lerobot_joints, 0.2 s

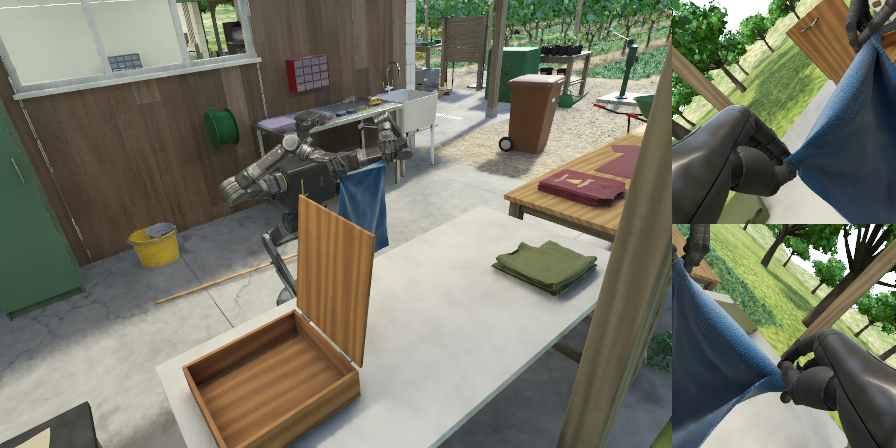R joints 127 49 -73 106 87 -67 34, 508 -118 403, 37 22 -90, 77 48 43, 0, tips 21 70 111, 21 76 126, 4 41 122, -13 47 122, -27 49 109. L joints 112 46 -53 105 84 -77 27, 509 131 401, 35 -24 -91, -74 52 -42, 0, tips 14 -39 124, 17 -54 126, 3 -50 126, -12 -47 121, -28 -49 109. Torso joints 192. Base. Camera 1733 -949 982, -74 48 -47, 58 81 -9
{"right_j1.pos": 127.2, "right_j2.pos": 49.1, "right_j3.pos": -73.4, "right_j4.pos": 106.0, "right_j5.pos": 86.9, "right_j6.pos": -66.8, "right_j7.pos": 34.4, "right_grip.pos": 0, "right_thumb_x.pos": 20.9, "right_thumb_y.pos": 70.1, "right_thumb_z.pos": 111.2, "right_index_x.pos": 21.3, "right_index_y.pos": 76.0, "right_index_z.pos": 125.8, "right_middle_x.pos": 4.0, "right_middle_y.pos": 41.0, "right_middle_z.pos": 122.1, "right_ring_x.pos": -13.0, "right_ring_y.pos": 46.8, "right_ring_z.pos": 121.8, "right_little_x.pos": -27.3, "right_little_y.pos": 48.7, "right_little_z.pos": 108.8, "left_j1.pos": 111.9, "left_j2.pos": 46.5, "left_j3.pos": -53.1, "left_j4.pos": 104.6, "left_j5.pos": 83.6, "left_j6.pos": -76.6, "left_j7.pos": 27.3, "left_grip.pos": 0, "left_thumb_x.pos": 14.0, "left_thumb_y.pos": -39.3, "left_thumb_z.pos": 124.3, "left_index_x.pos": 16.7, "left_index_y.pos": -54.3, "left_index_z.pos": 125.7, "left_middle_x.pos": 3.1, "left_middle_y.pos": -49.7, "left_middle_z.pos": 125.7, "left_ring_x.pos": -12.5, "left_ring_y.pos": -47.2, "left_ring_z.pos": 121.2, "left_little_x.pos": -27.9, "left_little_y.pos": -48.6, "left_little_z.pos": 108.8, "t1.pos": 191.6, "forward.pos": 0.0, "left.pos": 0.0, "turn_left.pos": 0.0}

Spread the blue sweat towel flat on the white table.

{"right_j1.pos": 127.2, "right_j2.pos": 49.2, "right_j3.pos": -73.4, "right_j4.pos": 106.0, "right_j5.pos": 86.9, "right_j6.pos": -66.8, "right_j7.pos": 34.4, "right_grip.pos": 0, "right_thumb_x.pos": 18.8, "right_thumb_y.pos": 72.3, "right_thumb_z.pos": 109.6, "right_index_x.pos": 21.2, "right_index_y.pos": 74.3, "right_index_z.pos": 125.7, "right_middle_x.pos": 4.6, "right_middle_y.pos": 38.6, "right_middle_z.pos": 120.7, "right_ring_x.pos": -13.0, "right_ring_y.pos": 46.7, "right_ring_z.pos": 121.7, "right_little_x.pos": -27.2, "right_little_y.pos": 48.6, "right_little_z.pos": 108.7, "left_j1.pos": 111.9, "left_j2.pos": 46.5, "left_j3.pos": -53.1, "left_j4.pos": 104.6, "left_j5.pos": 83.6, "left_j6.pos": -76.6, "left_j7.pos": 27.3, "left_grip.pos": 0, "left_thumb_x.pos": 18.6, "left_thumb_y.pos": -69.9, "left_thumb_z.pos": 109.4, "left_index_x.pos": 19.2, "left_index_y.pos": -36.4, "left_index_z.pos": 118.5, "left_middle_x.pos": 5.0, "left_middle_y.pos": -40.6, "left_middle_z.pos": 120.6, "left_ring_x.pos": -12.4, "left_ring_y.pos": -47.0, "left_ring_z.pos": 121.1, "left_little_x.pos": -27.8, "left_little_y.pos": -48.4, "left_little_z.pos": 108.7, "t1.pos": 191.7, "forward.pos": 0.0, "left.pos": 0.1, "turn_left.pos": 0.0}
